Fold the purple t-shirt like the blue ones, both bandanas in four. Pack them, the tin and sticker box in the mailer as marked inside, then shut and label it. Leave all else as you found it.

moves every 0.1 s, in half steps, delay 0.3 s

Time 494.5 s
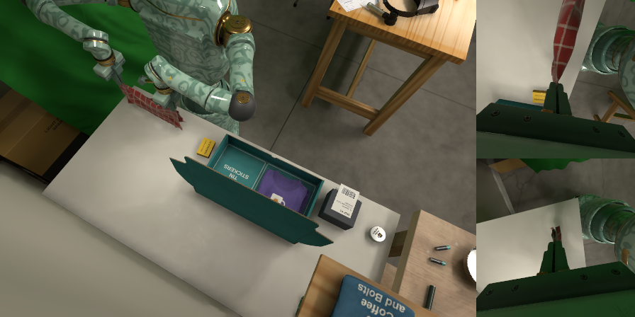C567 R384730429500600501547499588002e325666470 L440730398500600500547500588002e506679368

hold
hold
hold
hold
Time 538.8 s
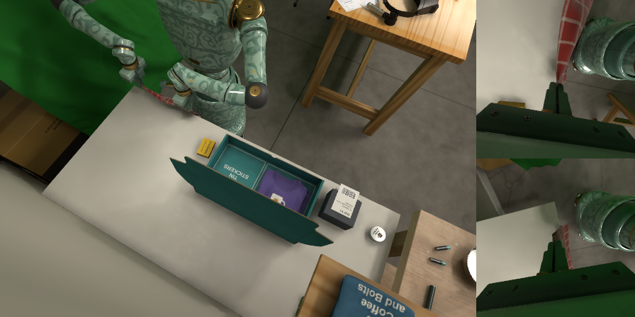C567 R393756444500600500547500588002e337683488 L449756414500600500547500588002e518698392

R485508472 L485508472
R485510472 L485508472499502501500
R485510472 L485510472
R485510475 L487512473
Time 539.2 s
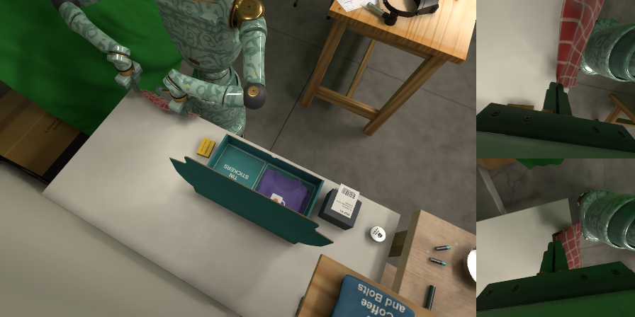C567 R390758438500600500547500588002e338685486 L446758408500600500547499588002e516699392

R485512475 L487512473
R485514472 L487512473
R485514472 L485514472
R485514475 L485514472
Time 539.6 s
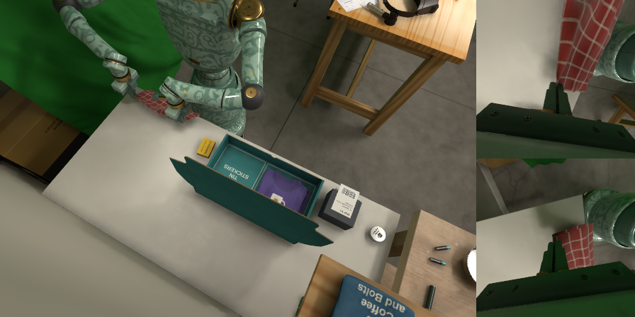C567 R386760432500600500548500588002e340687484 L442761401500600500548500588002e514701392

R485512475 L485512475
R487512473 L485512475e486516506
R487514473 L487512473
R487514473 L487512473
